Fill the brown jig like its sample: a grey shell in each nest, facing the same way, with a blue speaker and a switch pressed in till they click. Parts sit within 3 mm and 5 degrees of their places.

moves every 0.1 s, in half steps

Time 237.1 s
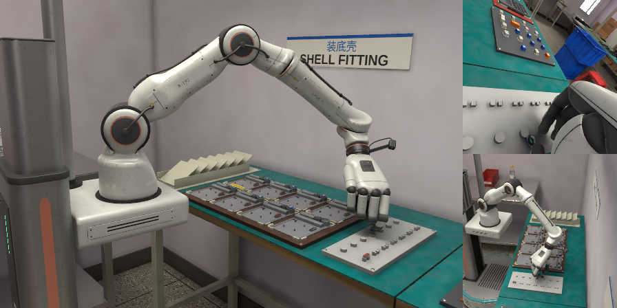C513 R596611513500600500504500400006t524546655i525586656m509562605r486557594l470555585e504492526

hold
hold
R504506499
R512514498502498499500
R512516498
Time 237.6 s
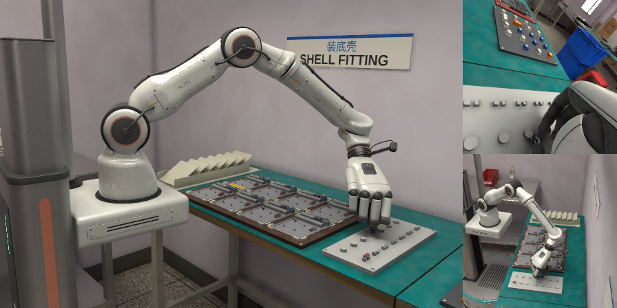C513 R598613513500600500505500400006t524546655i525586656m509562605r486557594l470555585e505493526

R506510498
R502506499
hold
hold
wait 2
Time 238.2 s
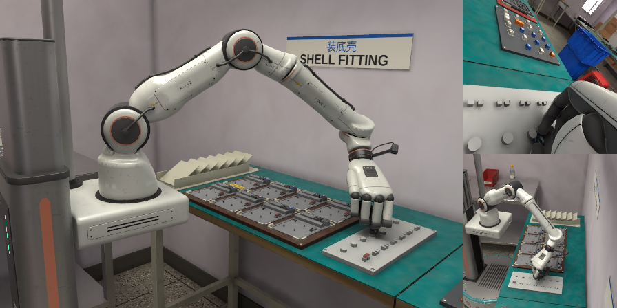C513 R599614513500600500505500400006t524546655i525586656m509562605r486557594l470555585e506495526

Rt500505500i500497500
R497498500t500507500i500495500
hold
Rt500499500i500499500
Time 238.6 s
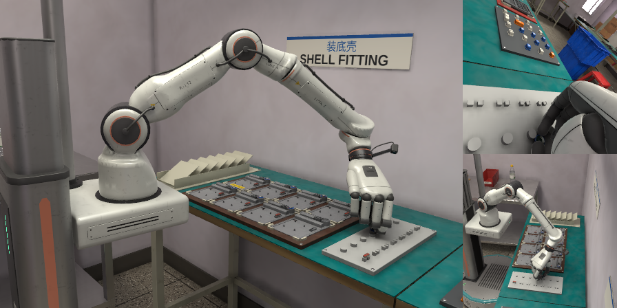C513 R599614513500600501505500400002t524550656i525585658m509562605r486557594l470555585e506495526

Rt501502498i501496498m500500499r500501498l500500499
Rt501506496i501493496m500500495r500500496l500500496
Rr500500496l501500496
Rt501508496i501492496m500500495r500500496l501501496
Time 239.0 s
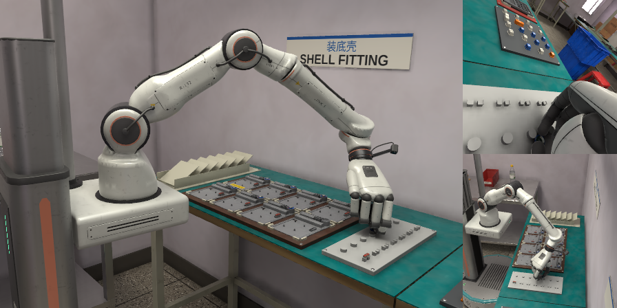C513 R599614513500600500505500400002t524549655i525584657m509562600r486557590l470555581e506495526

Rt501509496m500500496r500500496l501501496
Ri502491496m500500496r500500496
Rt501510496m500500496r500501496l500501497
R497496500m500500496r500501496l500501497
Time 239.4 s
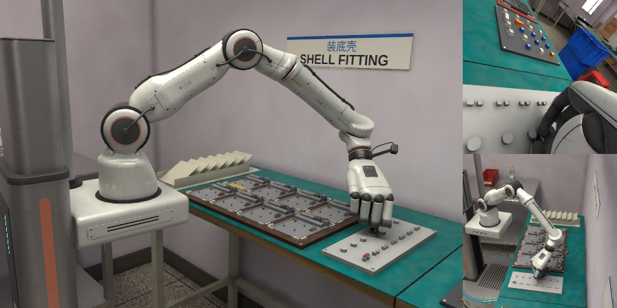C513 R599614513500600500505500400002t525550655i526584657m509562596r486557586l470557577e506495526

R497482500m500500496r500501496l500501497
R497466500m500500496r500501496l500501497
R496448495
R490440488m500501497r499502498l500501498
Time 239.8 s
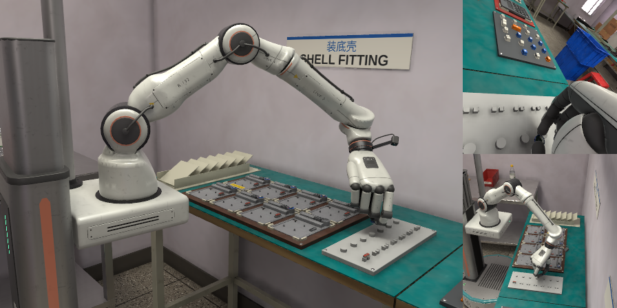C513 R598608513501600500506500400002t525550655i526584657m509562591r486558581l469558574e504491526

R471454467500496500500
R450480445498492501500
R433496428497490500500m500501499r500502499l500501499
R428498422499490498500
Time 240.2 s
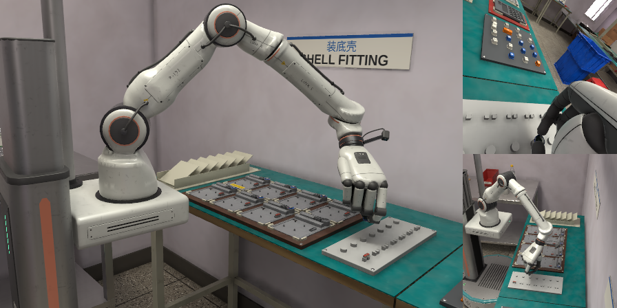C513 R587602500501600500512500401003t525550655i526584657m509563589r486560580l469559572e495481520

R435502429499490498500
R448510442497492500500
R468522467498496501500
R487528487
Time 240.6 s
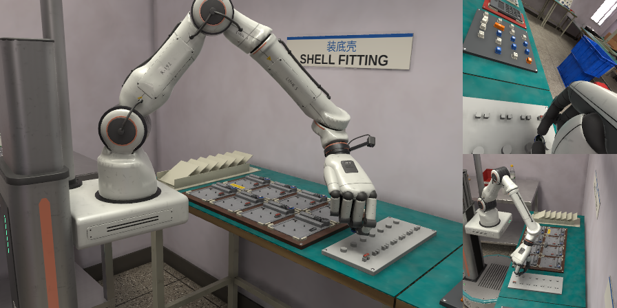C513 R578606489501600500517500401003t524550655i526584657m509564589r486561579l469560572e488474515

R496520498
hold
hold
hold
hold
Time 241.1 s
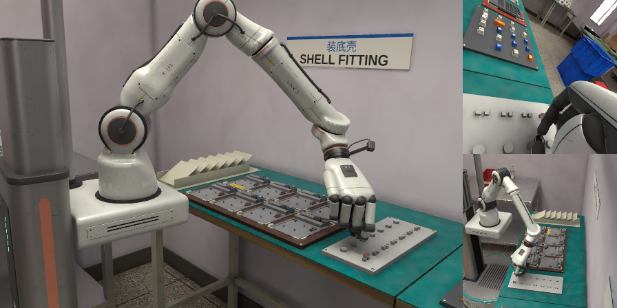C513 R578608489501600499516499401003t524550655i526584657m509564589r486561579l469560572e489475515

R500512500500500503500
R500524500501502504500
R500524500503502503500
R500514500
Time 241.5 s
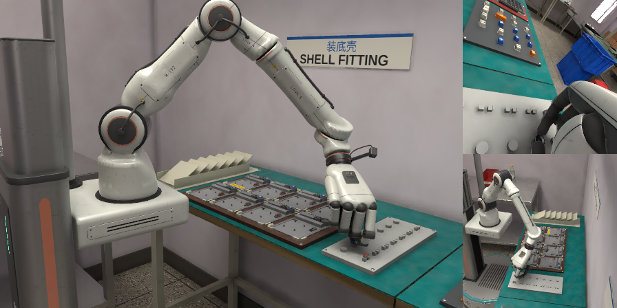C513 R578612489499600500516501401003t524550655i526584657m509564589r486561579l469560572e492478515

hold
R497500500
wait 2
Rt501505498i501495498
Rt500501500i500499500
R497498500t500499500i500501500
R497496500t500498500i500502500
R497486500t500497500i500503500
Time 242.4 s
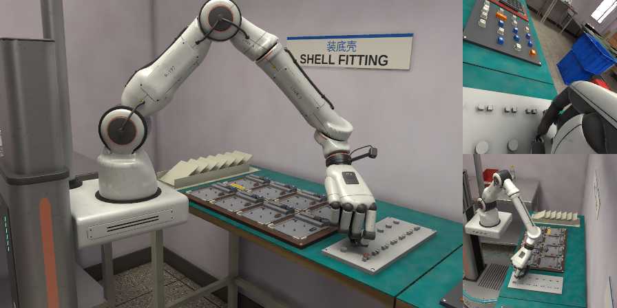C513 R578612489499600500516501401005t524549655i526586657m509564589r486561579l469560572e492478515

R498476501t500495500i499505500m500499503r500499502l500499502
R498482501t500490500i499509500m500499508r500496505l501498505
Rt499491500i498508500m500499508r500497509l502496506
R499498498t500493500m500500509r500499506l501499506
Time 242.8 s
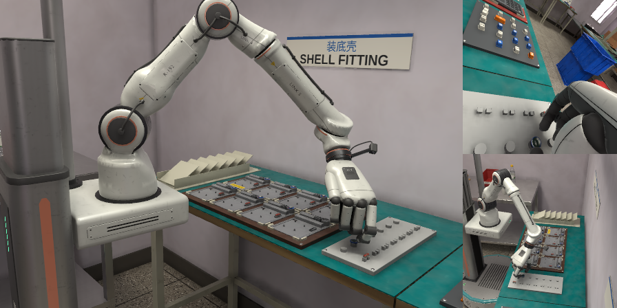C513 R578609489499600500516501401018t524539655i524595657m509562596r486557586l470556577e491476515

Rm500500508r500500504l500499503
Ri500501499m500499507r500500503l500500502
Rm500500505l500500502
R498492501r500500503l501500502
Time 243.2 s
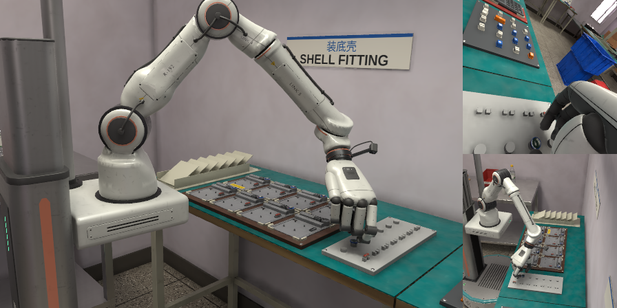C513 R578609489499600500516501401021t524537655i524596656m509562605r486558590l469556581e491476515

R498478501m500500501r500500503l501500502
R497468500500500497500r500500503l500500502
R494470499501500494500l500500502
R490478500500500487500l500500502
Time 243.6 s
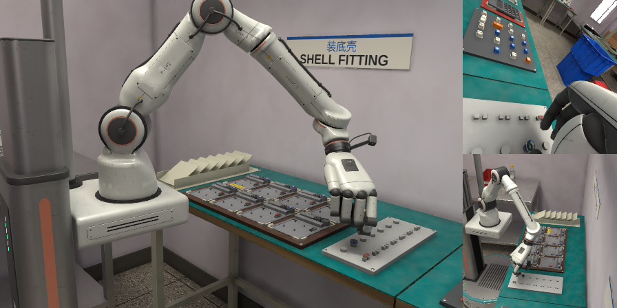C513 R578604489501600501516501401021t524537655i524596656m509562605r486558593l469556583e488474515

R487486500499502477500
R482492500499502467500l501499501
R480498498501502463500
R480502501501502463500
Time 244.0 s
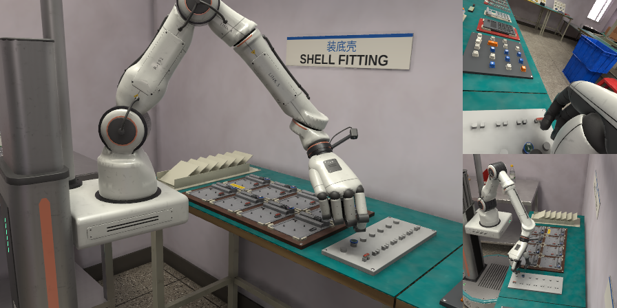C513 R576602489526597501514497401021t524537655i524596656m509562605r486558593l470555584e480468514

R482504500501502466500
R486510501501502473500
R491518502500502482500
R494528502500502490500
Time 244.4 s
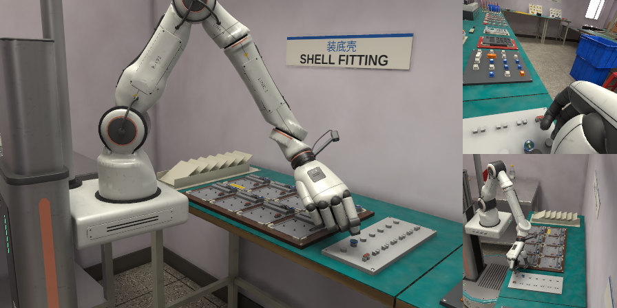C513 R574605489542591501513495401021t524537655i524596656m509562605r486558593l470555584e477467515

R497532500
R500528500
R500514500
hold
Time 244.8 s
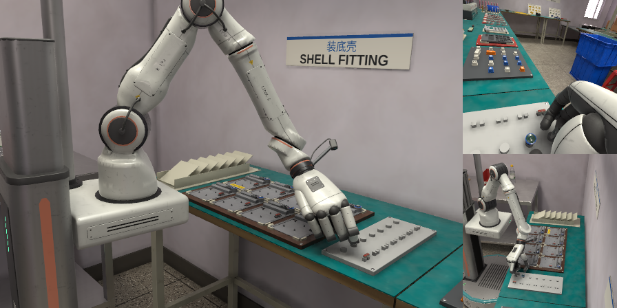C513 R574610489543590501512495401021t524537655i524596656m509562605r486558593l470555584e482470515

R497498500
hold
R504504499
R517514496
R522520495
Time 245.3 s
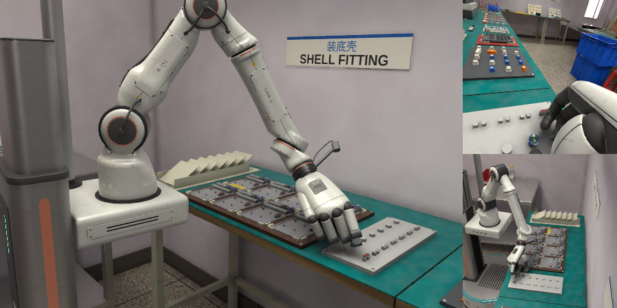C513 R577612489543590501512495401021t524537655i524596656m509562605r486558593l470555584e484471515

R515518496
R509510498
hold
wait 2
Rt500505500i500495501
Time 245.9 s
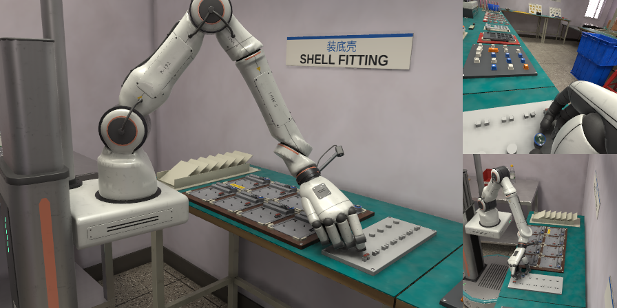C513 R579614489543590501512495401020t524537655i524596656m509562605r486558593l470555584e487473515

hold
Ri501495500
Ri501494500
Rt500501500i501494500
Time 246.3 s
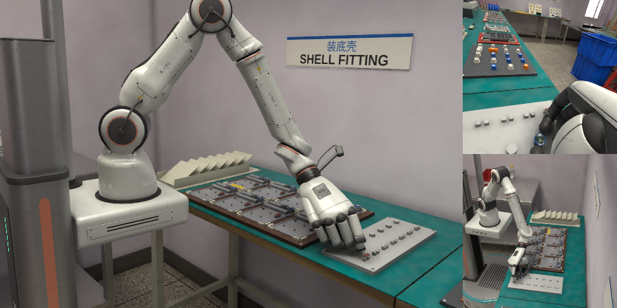C513 R579614488543590501512495401013t525542655i525590657m509562605r486558593l470555584e487473515

Rt500502500
Rt500503500i501494500
Rt500504500i501494500
Rt500504500i501494500
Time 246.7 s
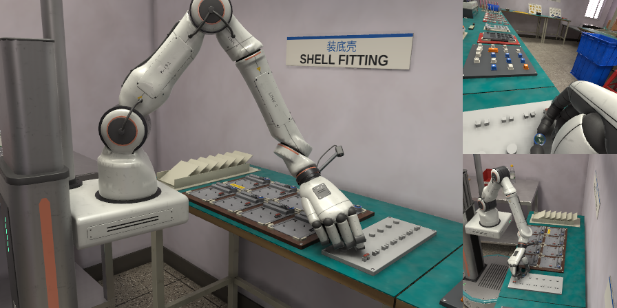C513 R579614488543590501512495401007t525544655i526583657m509562605r486558593l470555584e487473515

Rt500500499i500499499
Rt500502498i500497497m500500498r500500499l500500499
Rt500505497i500495496m500499495r500500496l501500496
hold
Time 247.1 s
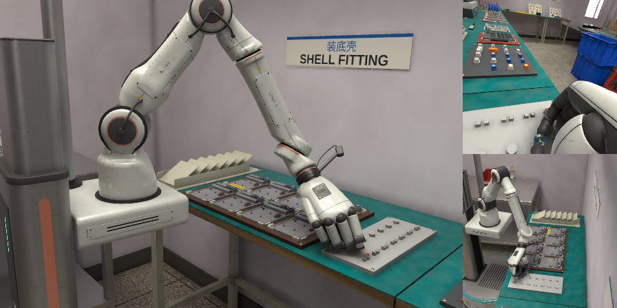C513 R579614488543590501512495401006t524545654i526582656m509562603r486557592l470555583e487473515

Rt501507498i501494498m500500495r500500496l501501496
Rm500500495r500500496l501501496
Rt501504499i501496499r499500496
Rt500502499i500497499m500500496r499501496l500501497
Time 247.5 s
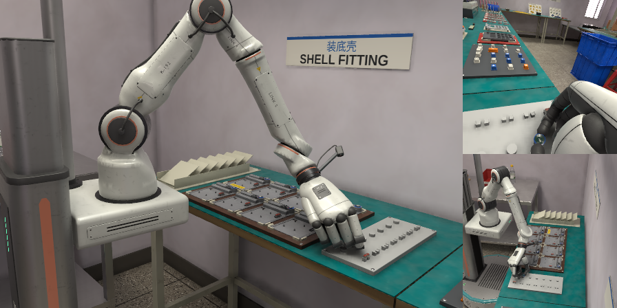C513 R579614488543590501512495401005t525546654i526582657m509561597r486557587l471556578e487473515

R498494501m500501497r499501497l500501498
R498484501500498503500m500502498r500502498l500501498
R499478498499498508500
R497482497497500515500
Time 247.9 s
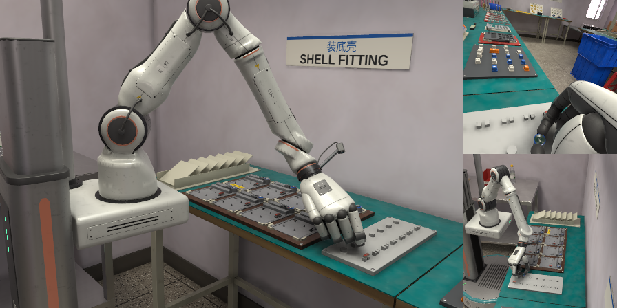C513 R578612489540592501513495401006t524545654i526582657m509563594r486559584l470558575e485472515

R499488498496502524500
R497492500494500531500m500500501l500500501
R497494500495500535500t501504499
R497498500495500538500
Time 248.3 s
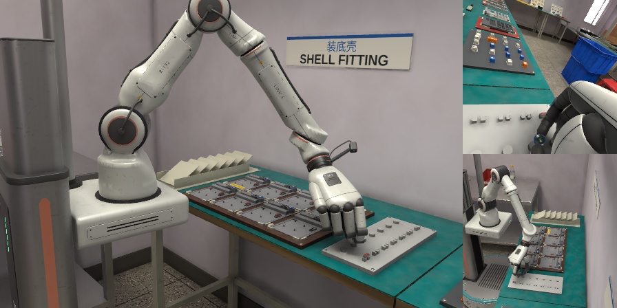C513 R577610488523597497514494401006t524545654i526582657m509563594r486559584l469558576e487473516

R498498501495500538500l501500500
R498498501495500538500t500503499m500500499r500500499l501500499
R497496500495500538500
R497498500493498539500t500504499i501496498
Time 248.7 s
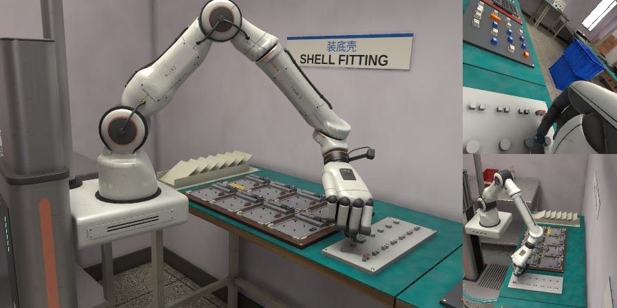C513 R575610488492599493515494401006t525545654i525582657m509563594r486559583l470558575e494479517

R496500501495498538500t500505499i501495498m500500498r499501498l500501499
R496500501493500536500t500505498m500501497r499501497l500501498
R496500498493500536500t501506498i501494497m500501497l500501498
R496502498493500539500m500501498r500501498l500501498
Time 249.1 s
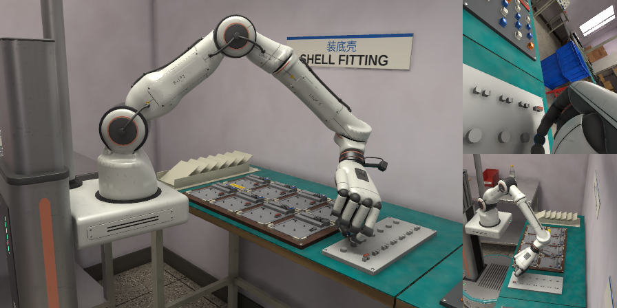C513 R573610488465593488517494402006t524545654i526582657m509564591r485560581l469559574e503489518

R496502498493500539500m500500498
R496502498495500538500
R495502497493498536500
R495504497493498536500
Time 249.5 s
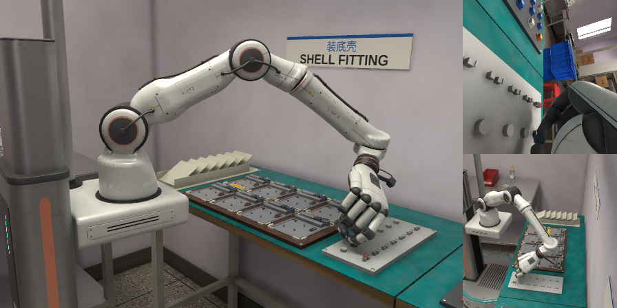C513 R571609488440579484519494402006t525545655i526582657m509564589r486560580l469560572e512503519

R496504498494500533500
R496502498496500524500
R495500497497500513500
Ri501495498r500501499
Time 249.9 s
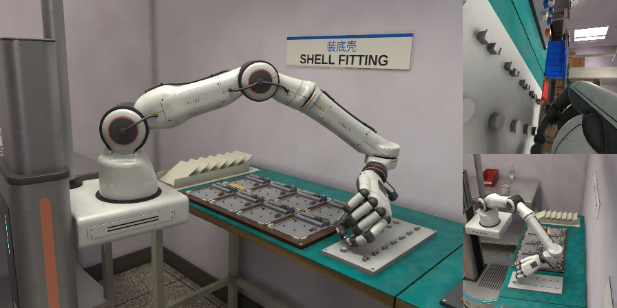C513 R570610487428567482520495402006t525545655i526582657m509564589r486560580l469560572e517514520

Rt500503499i500497499
Ri500498499m500500503r500500501l501499501
Rm500499504r500499503l501499503
R500502500m500499504l501498503
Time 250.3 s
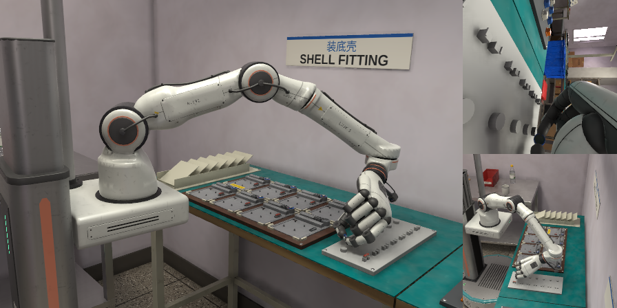C513 R570610487427566482520495402006t524545655i525582657m509563591r486560581l469559573e517515520

R502510499498498501500m500499503r500499503
R504512499
R510506500
R511500501
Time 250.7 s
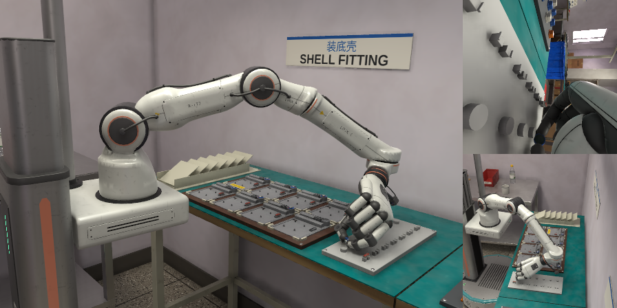C513 R572612487427565480521494402006t524545655i525583657m509562594r486559584l469557576e518518520

R513498503
R513498503
R513498503i501496499m500500501l501500501
R510500502
